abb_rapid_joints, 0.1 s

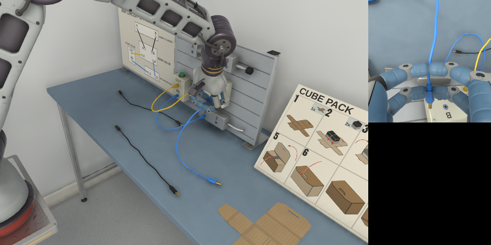R joints 22 26 92 22 57 -135, 891 -154 197, 22 25 -94, -22 95 20, 0, tips 18 -7 130, 18 6 131, -18 11 129, -18 -12 129. Torso joints 334. Base. Camera 333 -640 635, 57 59 -57, 74 -67 5
MoveAbsJ [22.2,26.2,92.2,22.0,57.2,-134.7], vmax, fine, tool0;
g_MoveTo 0.0;
Set_thumb [18.2,-6.7,130.5];
Set_index [18.4,5.6,130.9];
Set_middle [-18.4,10.7,129.0];
Set_ring [-18.4,-11.5,129.4];
Set_torso [334.2];
Set_base [0.0,0.0,0.0];

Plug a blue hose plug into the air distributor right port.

MoveAbsJ [22.2,33.6,88.3,25.7,62.7,-131.5], vmax, fine, tool0;
g_MoveTo 0.4;
Set_thumb [18.3,15.2,111.6];
Set_index [18.4,-26.4,100.3];
Set_middle [-18.4,-19.2,104.7];
Set_ring [-18.4,19.4,104.1];
Set_base [0.2,0.0,0.0];
